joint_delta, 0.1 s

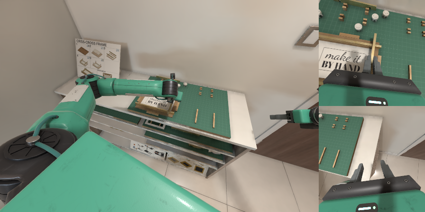R joints 64 59 -58 108 -108 68 14, 655 -286 965, 50 29 -82, 51 -86 0, 52. L joints 67 47 -79 116 -142 84 78, 622 213 878, 59 10 -80, 16 -99 0, 7. Torso joints 587. Base. Camera 124 38 1377, 59 33 -74, 48 -88 0

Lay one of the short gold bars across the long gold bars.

L494499498499493495504493 B500500500
